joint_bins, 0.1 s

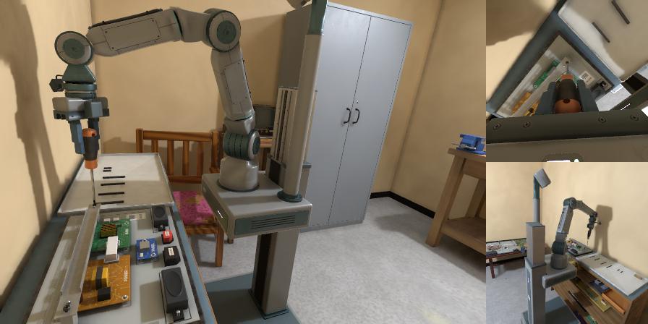R joints -43 22 -36 94 15 70 -134, 531 132 222, -3 3 -100, -68 -73 0, 31. Torso joints 486. Base. Camera 434 863 417, -39 -87 -30, -92 38 9

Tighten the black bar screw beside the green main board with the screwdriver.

121 129 119 130 131 126 168 51 128 128 128 128
